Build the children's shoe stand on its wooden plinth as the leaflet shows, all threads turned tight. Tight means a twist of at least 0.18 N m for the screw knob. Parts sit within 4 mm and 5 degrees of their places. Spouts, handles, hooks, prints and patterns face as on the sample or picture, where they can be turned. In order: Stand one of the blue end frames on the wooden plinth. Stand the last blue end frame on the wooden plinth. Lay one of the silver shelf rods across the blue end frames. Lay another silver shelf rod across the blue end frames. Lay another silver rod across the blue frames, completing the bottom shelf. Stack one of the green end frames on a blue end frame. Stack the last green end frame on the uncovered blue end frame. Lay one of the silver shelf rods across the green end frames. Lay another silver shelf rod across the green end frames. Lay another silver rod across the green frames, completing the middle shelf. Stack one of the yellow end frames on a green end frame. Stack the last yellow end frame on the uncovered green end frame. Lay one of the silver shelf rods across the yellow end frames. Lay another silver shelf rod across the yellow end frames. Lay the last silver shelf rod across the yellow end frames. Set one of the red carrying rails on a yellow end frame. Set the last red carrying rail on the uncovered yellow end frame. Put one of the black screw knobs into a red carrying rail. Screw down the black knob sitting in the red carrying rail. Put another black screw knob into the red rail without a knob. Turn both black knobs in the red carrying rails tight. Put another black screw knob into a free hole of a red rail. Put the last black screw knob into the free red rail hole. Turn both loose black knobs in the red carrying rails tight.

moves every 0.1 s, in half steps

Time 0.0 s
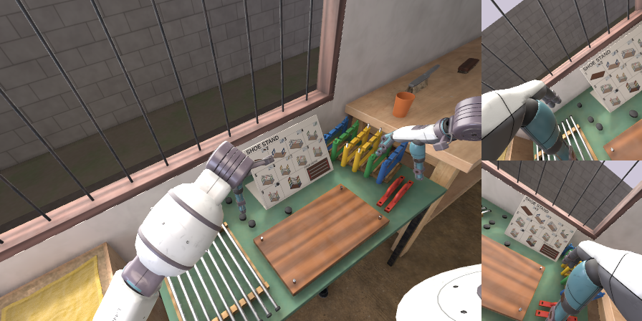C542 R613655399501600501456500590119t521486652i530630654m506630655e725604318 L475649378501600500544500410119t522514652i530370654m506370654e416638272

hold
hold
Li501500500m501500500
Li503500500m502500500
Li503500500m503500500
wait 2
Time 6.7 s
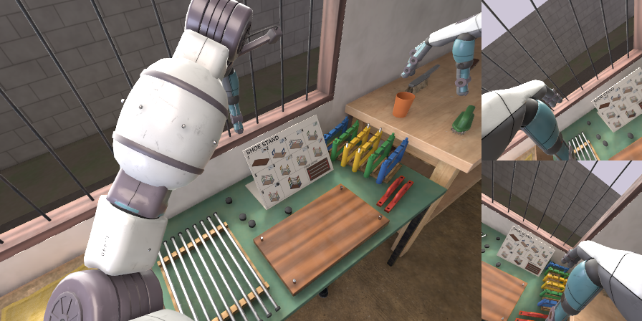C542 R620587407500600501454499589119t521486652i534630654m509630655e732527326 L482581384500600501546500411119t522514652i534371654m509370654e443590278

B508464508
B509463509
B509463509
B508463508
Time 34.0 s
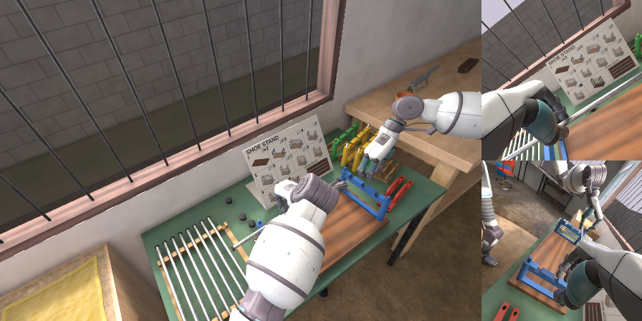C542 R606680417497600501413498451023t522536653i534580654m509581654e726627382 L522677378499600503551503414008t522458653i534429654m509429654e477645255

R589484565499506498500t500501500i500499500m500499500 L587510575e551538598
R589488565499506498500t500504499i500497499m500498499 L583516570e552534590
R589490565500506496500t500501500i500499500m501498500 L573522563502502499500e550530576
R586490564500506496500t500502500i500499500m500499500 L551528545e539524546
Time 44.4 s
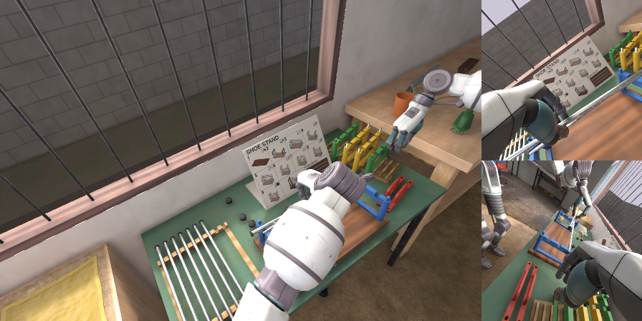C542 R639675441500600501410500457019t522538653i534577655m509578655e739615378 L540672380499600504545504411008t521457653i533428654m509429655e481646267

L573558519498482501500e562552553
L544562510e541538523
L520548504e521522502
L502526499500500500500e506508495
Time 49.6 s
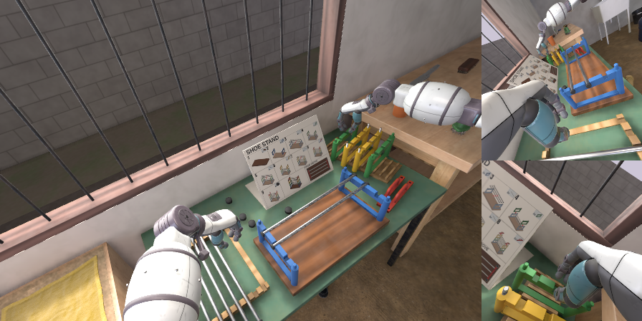C542 R610690499498600503434497575019t522538653i534577655m509578655e701631393 L465690358502600503429504430019t521461653i534423655m509423654e461617233

L457588489498536501500e515538552
L470600492498528501500
L480600496499520503500
L491578500499510503500
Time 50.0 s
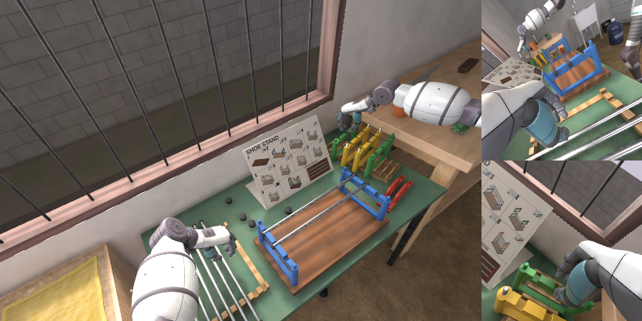C542 R609690500498600503434497575019t522538653i534577655m509578655e701630393 L458709356503600502416504446019t521461653i534423655m509423654e465626243

L497552499499504503500
L499528498
hold
L500500500
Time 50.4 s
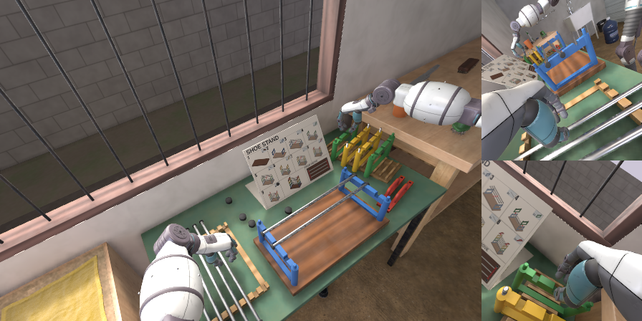C542 R610690500498600503434496575019t522538653i534577655m509578655e701630393 L458717356502600502415503448019t521461653i534423655m509423654e467630245

hold
R500502500 L500502500
R498508501 L501508502
R498516501502498499500 L501514502
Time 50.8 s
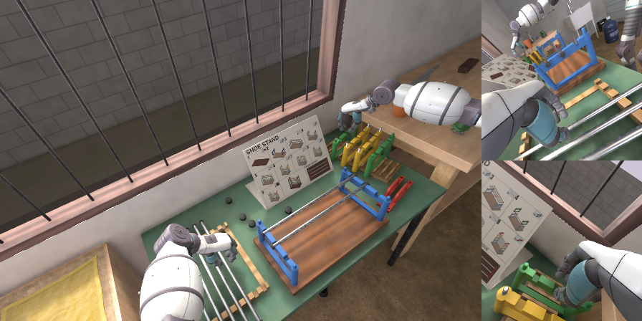C542 R609690500498600503434496575019t522538653i534577655m509578655e701630393 L458717356502600502415503448019t521461653i534423655m509423654e467630245

R498526501 L501520502
R500530500 L498524501
R500530500 L501526502
R500528500t500502500i500496500m500497500 L501526502t500499500i500502500m500502500e503506512
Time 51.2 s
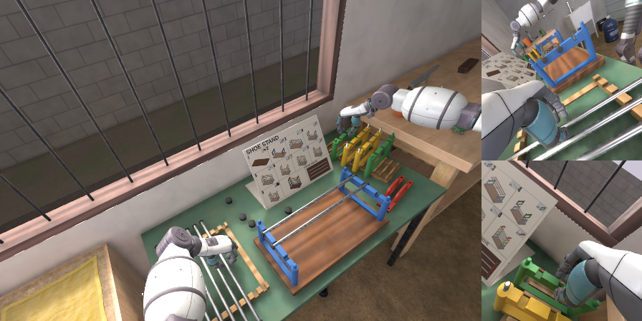C542 R609696500498600504433496574019t522538653i534577655m509578655e700633392 L458722356502600502415503448019t521461653i534423655m509423654e468632247

R500520500t500506500i500493500m500494500 L497518499t500496500i500505500m500505500
R500510500i500493500m500494500 L495510498500500500500t500496500i500505500m500505500
Rt500500499i500498499m500497499 Lt500502500i500506500m500505500
Rt500506498i499496498 Lt500501500i500501500m500501500
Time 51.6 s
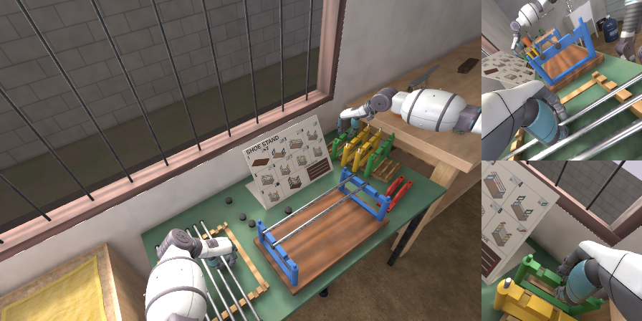C542 R609698500498600504433496574014t521539654i534573656m509574655e699633392 L457724356502600502415503448010t522458653i534427655m509427655e469632248

Rt501511497i499494498m500496498 Lt500496499i500502499m500501499
Rt501514496i499493498m499495498 Lt501491498i499503498m500503498
Lt501489497i499505498m499505498
hold
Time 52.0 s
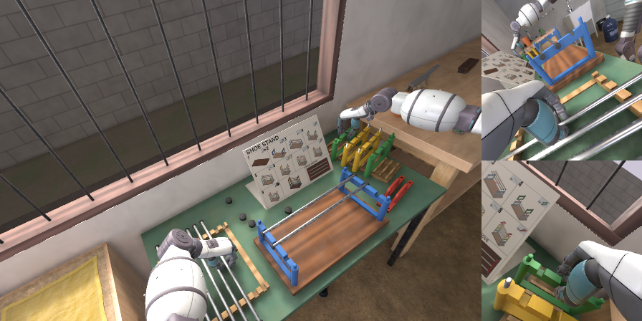C542 R609699500498600504433496575012t521541653i534573655m509574655e699634392 L457724356502600502415503448008t522456653i534428654m509428654e469632248

R500498500t501512497 L500498500
R500480500 L500480500
R498456501 L500456500
R498420501501498502500e518466511 L498420501500496500500
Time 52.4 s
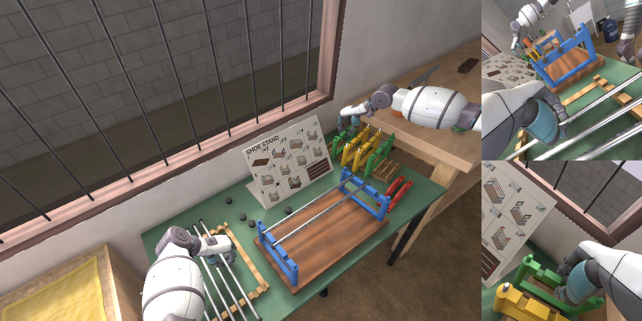C542 R609693500498600504433496574012t521541653i534573655m509574655e700632392 L457718356502600502415503448008t521457653i534428654m509428654e467631246

R502400499500494500500 L500398500500492500500
R504390498500484500500 L501388497500484500500
R501392497498474501500 L504388498499476498500e476448452
R501402497498466501500 L509392500499470498500e479446448
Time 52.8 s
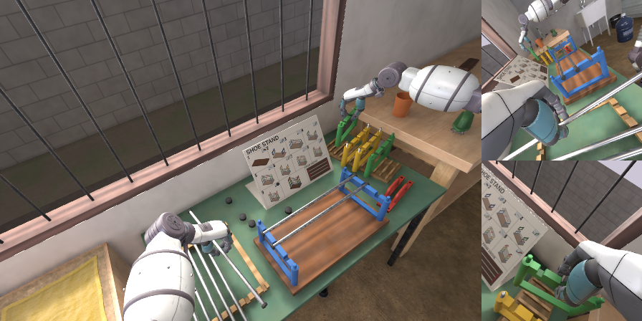C542 R609671499497600504424496565012t521541653i534573655m509574655e704624396 L457695356502600502423502437008t521457653i534428654m509428654e463621238

R501414493497462499500 L519396502501464497500e482448447
R507424477499460498500 L536404506502462499500
R514436458500460500500 L553416506502462499500
R519456441498460501500 L572432509502462499500
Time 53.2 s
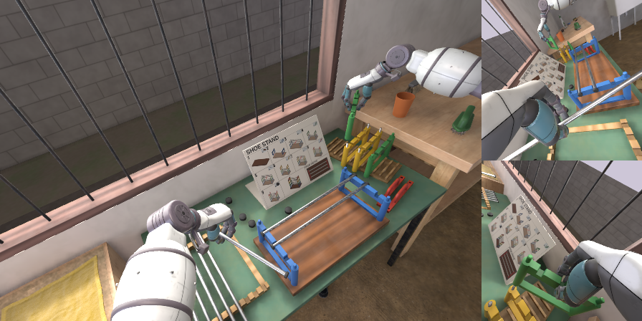C542 R611656493497600504409496541012t521541653i534573655m509574655e706618397 L465676358501600503443503418008t521457653i534428654m509428654e460611227

R520472429498460501500 L584448510502460499500
R521484422497460499500 L594470512499460498500
R521490422497460499500 L599484514501460497500
R521490422497460499500e539490484 L602492515502462499500
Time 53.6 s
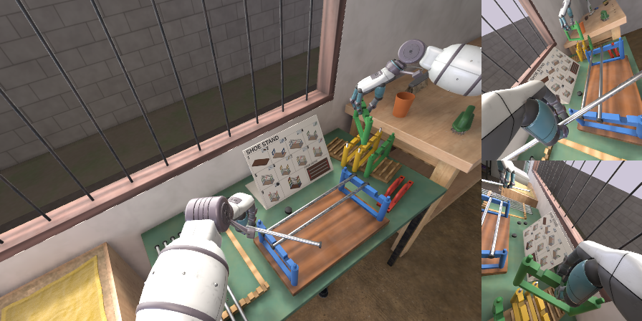C542 R615652477497600503401497514012t521541653i534573655m509574655e714617394 L485670361500600503468503405008t521457653i534428654m509428654e459608223

R521492422497460499500 L601496513502462499500
R523488421497462499500 L601498513500462500500
R522492419497462499500 L601500513500460500500
R523492421497460499500 L602500515500460500500
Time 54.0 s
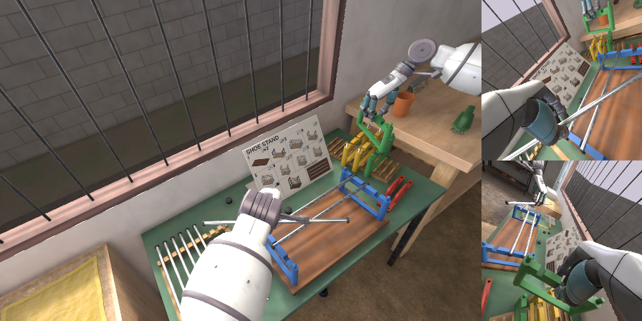C542 R619650461497600502401498486012t521541653i534573655m509574655e722615391 L506670363500600503496503400008t521457653i534428654m509428654e461614227

R521492422497460499500 L599498514502460499500e517556561
R522492419496460500500 L599498514502460499500e523562573
R523490417496460500500 L602498515500460500500e533572586
R525488411497466499500 L603500514498462501500e543578599
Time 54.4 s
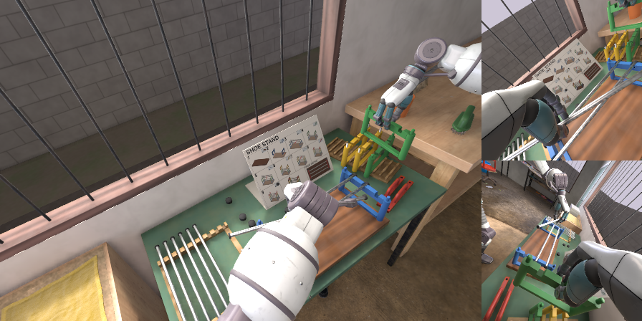C542 R624648444497600501409498459012t521541653i534573655m509574655e728614387 L527670366500600504524504403008t521457653i534428654m509428654e466627242

R526488407497472499500 L603504514498462501500e553580606
R522492419497482499500 L605514513498464501500e563582610
R515492442 L608520514499468503500e574578609
R508498470 L597542515499476503500e573572588
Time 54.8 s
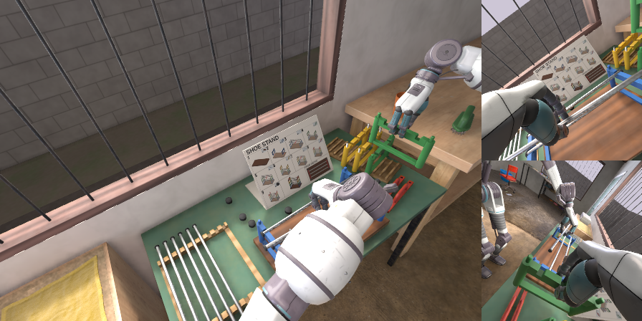C542 R628646429498600500414498449012t521541653i534573655m509574655e736610383 L549673369499600504547504412008t521457653i534428654m509428654e478644263

L580558512498484501500e564560559
L547562507
L520548504
R499498498 L504530498500500500500
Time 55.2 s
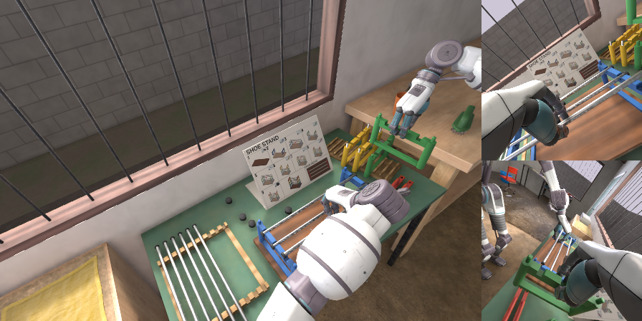C542 R628646428498600499414498450012t521541653i534573655m509574655e737610382 L558684371498600503551503414008t521457653i534428654m509428654e488653270

hold
hold
hold
hold
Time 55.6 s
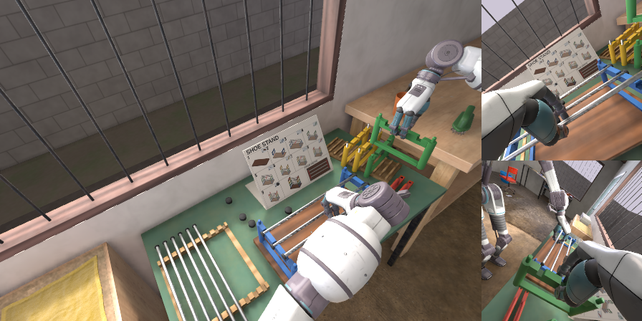C542 R628646428498600499414498450012t521541653i534573655m509574655e737610382 L558685370499600503551504414008t521457653i534428654m509428654e488654269

hold
L500506500498500501500
L500516500499500503500
L500520500497500503500
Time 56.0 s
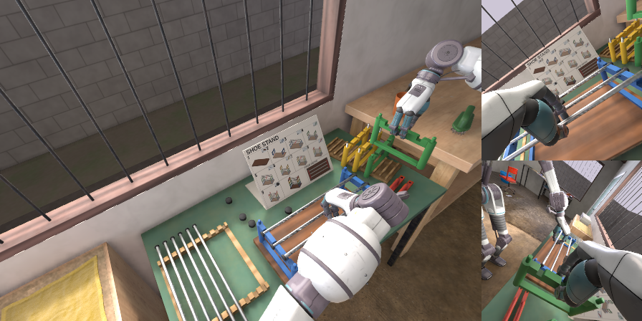C542 R628646428498600499414498450012t521541653i534573655m509574655e737610382 L558687370497600502551503414008t521457653i534428654m509428654e489654269

Rt502513496i498492497 L501520497
L502516499
L502516499
L500514500
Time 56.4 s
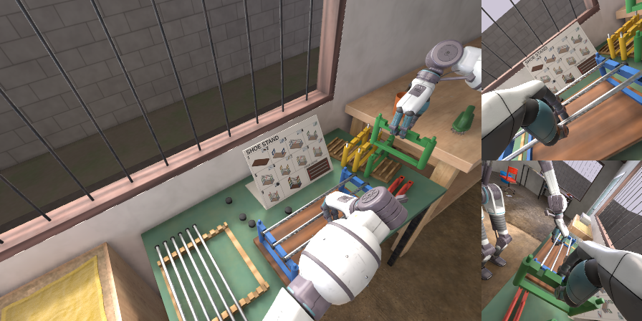C542 R628646428498600499414498450012t521541653i533573655m508574655e737610382 L558691370497600501551503414008t521457653i534428654m509428654e489656268

L500512500e497498497
L500508500
hold
hold
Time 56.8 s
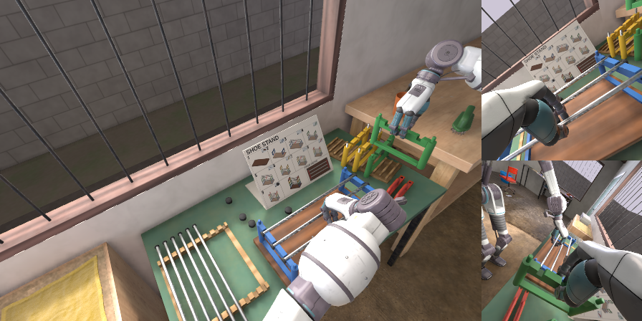C542 R628646428498600499414498450012t521541653i533573655m508574655e737610382 L558693370497600502551503414008t521457653i534428654m509428654e489656268

hold
L500502500t500493498i499504499m500504498
L500504500t500498499i500501499m500501499
L500504500t500501500i500499500m500499500
R497500499
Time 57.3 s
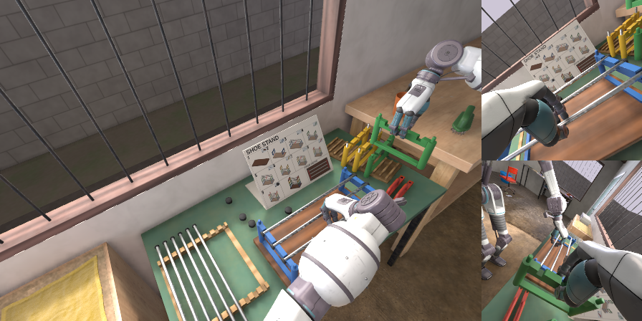C542 R628646428498600499414498450012t521541653i533573655m508574655e737610382 L558693370497600502551503414011t521458653i534427654m509427654e489656268

R482500490 Li500499500m500499500
R463500477 L499496498t500501500i500499500m500499500
R439500464 L499480498t500503500i500497500m500497500
R423500452e463520519 L493462499500502500500t500507500i500493500m500493500
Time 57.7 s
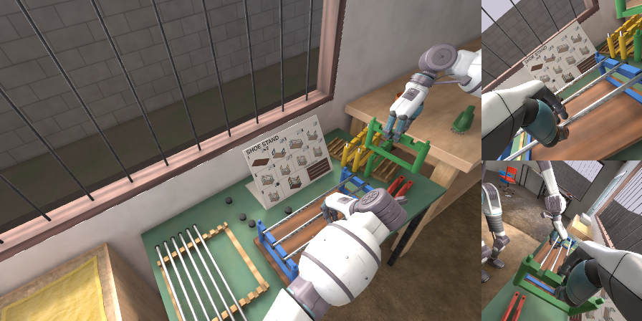C542 R619646423498600499414498450012t521541653i533573655m508574655e734612384 L558690370497600502551503414015t521460653i534425654m509424654e489655268

R411502446e454524523 L471458489500504500500
R408502443501500502500e447528524 L443464480500508500500t500499500i500500501m501500500
R405502442e441532525 L420472469500520500500i500503500m500503500
R405498442 L410476466499530498500i500503500
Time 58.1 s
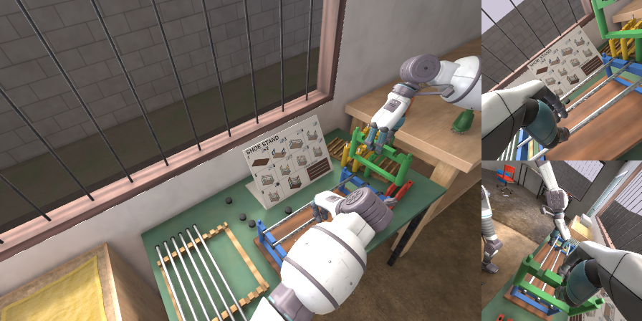C542 R599647411498600499414498450012t521541653i533573655m508574655e723618389 L546683366496600502542503409018t521461653i534423655m509423654e480648260

R405498442 L412482466499536498500m500501500e427412397
R408502443 L420490469499538498500e437412401
R409502445 L424492473499538498500e449414407
R409502445 L424494473499538498500
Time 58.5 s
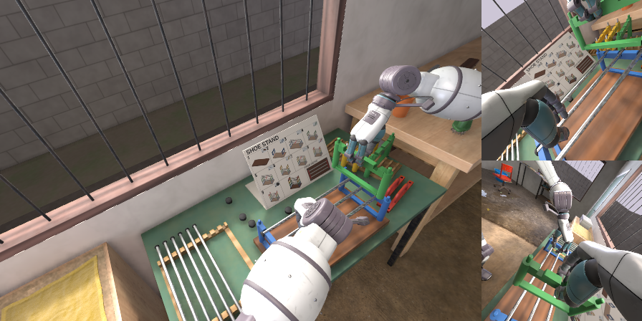C542 R580648400498600499414498449012t521541653i533573655m508574655e707624394 L529681359497600502516502401017t521461653i534423655m509423654e467630240

R406500444 L424492473499540498500
R407502441 L425494471498540496500
R408502443501502502500 L426494472498538496500
R408500443 L429496475499536498500
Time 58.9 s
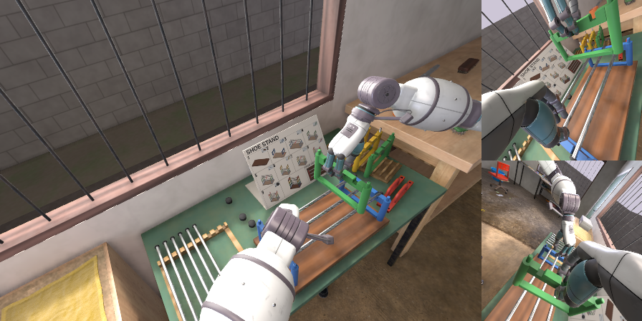C542 R560648388498600500413498450012t521541653i533573655m508574655e689630397 L514680353498600501488501401017t521461653i534423655m509423654e461615225

R408500443 L435496477501532497500
R408502443 L437496478499532498500
R407502446 L435496477499534498500
R406502444 L429496475499536498500
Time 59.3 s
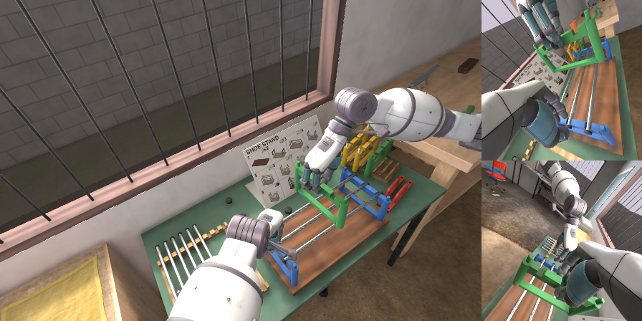C542 R541649376497600499413497450012t521541653i533573655m508574655e669633398 L500679349499600502465501406017t521461653i534423655m509423654e460605217

R408506443 L424498473497536499500
R408506443 L424496473497538499500
R409508445e411504488 L427496474497538499500
R409510445e412504485 L427496474497538499500
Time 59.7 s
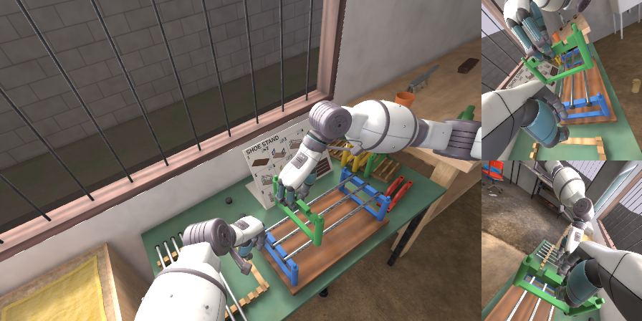C542 R521651365498600499413498450012t521541653i533573655m508574655e649635396 L484678343499600501441500419017t521461653i534423655m509423654e459601213

R414516447e418506478 L424496473497540499500e496492506
R420520451e427510474 L420494470498538501500
R443524467e452512478 L413494467498532501500
R471530480e480516485 L412498466498526501500
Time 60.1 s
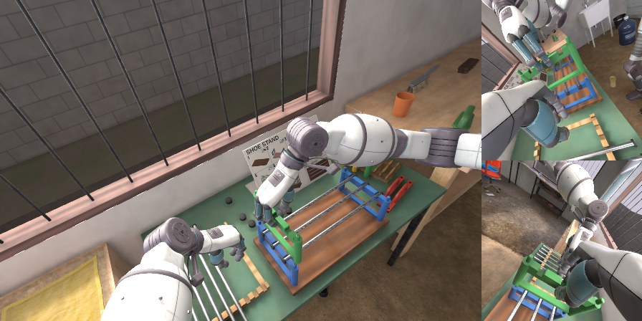C542 R506655356498600499413498450012t521541653i533573655m508574655e633636391 L467678336500600501423500436017t521461653i534423655m509423654e459599214

R491522495499502503500e499512494 L426496472498518501500
L448496482
L473498490
hold
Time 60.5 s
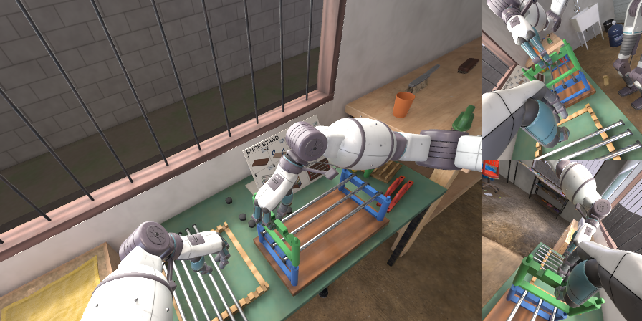C542 R506657356496600499413496451012t521541653i533573655m508574655e633637390 L457677333500600500420500441017t521461653i534423655m509423654e459599214

hold
hold
R500506500
R501512502
R501514502502500499500
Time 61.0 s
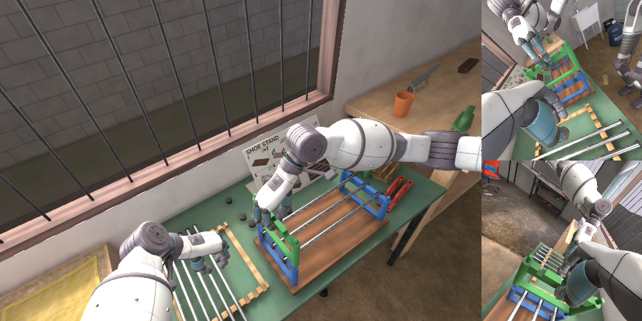C542 R506658356496600499413496451012t521541653i533573655m508574655e633638390 L457677333499600500420499441017t521461653i534423655m509423654e459599215

R498512501
R498512501
R500514500
R500512500
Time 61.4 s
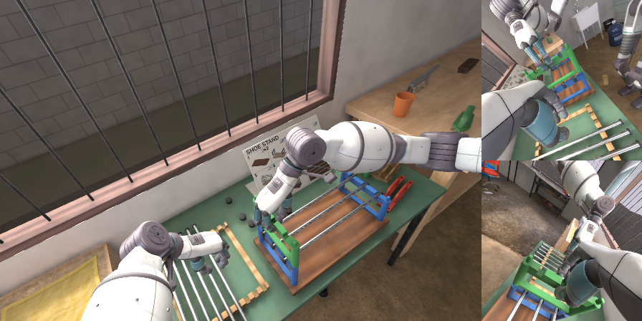C542 R506661356497600500413497451012t521541653i533573655m508574655e634639390 L457677333499600500420499441017t521461653i534423655m509423654e459599215

R500510500
R500508500
Rt502512497m500494497
hold
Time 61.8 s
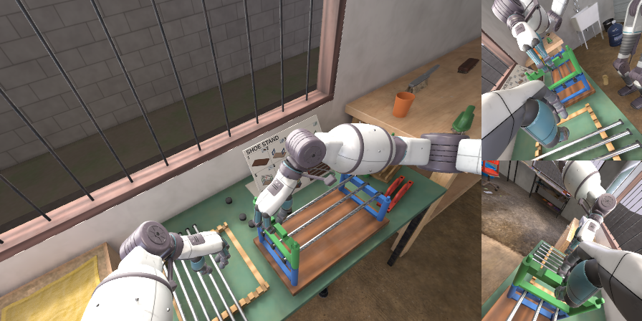C542 R506663356497600500413497451012t521541653i533573655m509574655e634640389 L457677333499600500420499441017t521461653i534423655m509423654e459599215

hold
R500504500
R500510500
R502514499
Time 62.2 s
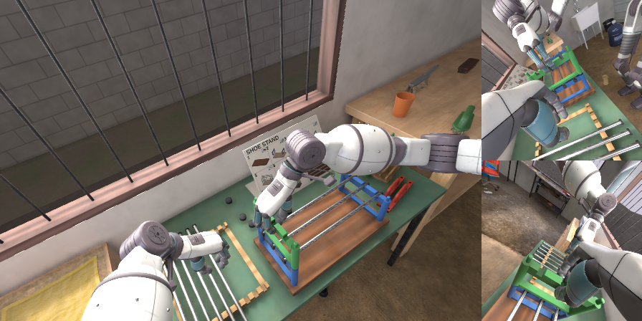C542 R506664356497600500413497451012t521540653i533572655m509573654e634640389 L457677333499600500420499441017t521461653i534423655m509423654e459599215

R502514499
R500512500
R500512500
R500508500
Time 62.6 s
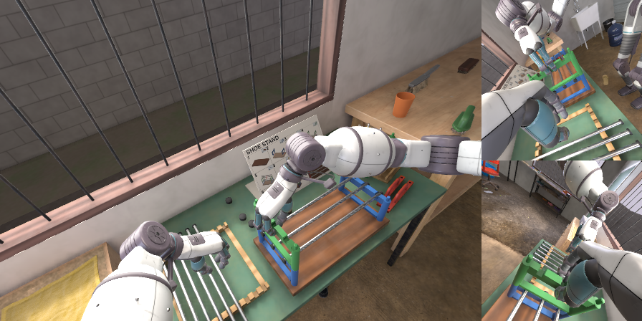C542 R506666356497600500413497451012t521540653i533572655m509573654e635641388 L457677333499600500420499441017t521461653i534423655m509423654e459599215

hold
hold
hold
R500504500t501506498i500497499m500497499 L495518513
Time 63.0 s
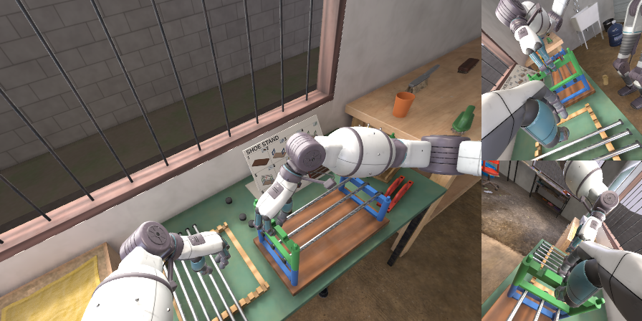C542 R506666356497600500413497451012t521540653i533572655m509573654e635641388 L457677333499600500420499441017t521461653i534423655m509423654e459599215

R500502500t499500500i500499500m500499500 L489538525500502500500
Rt500499500i500501500m500501500 L485564540501504497500
L479580551501506497500
Rt500499500i500501500m500501500 L479594556501508497500
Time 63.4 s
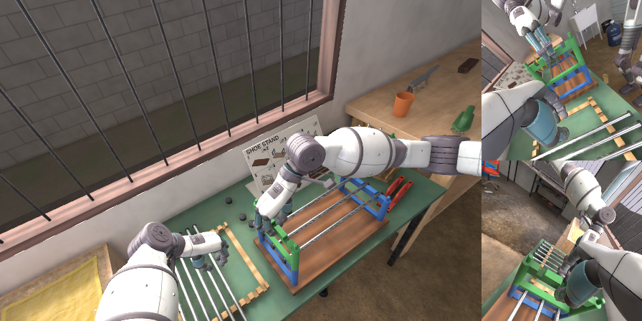C542 R506666356497600500413497451015t521538653i534574655m509574654e635641388 L454692341501600500418501443017t521461653i534423655m509423654e459607225

R500498500i500501500m500502500 L479596556502508499500e510556584
R500478500t500495500i500506500m500506500 L481596550504508498500e513550582
R503458503t501493500i500510500m500508500 L482592543503508501500
R515450513t501495500i500508500 L489574529503504501500
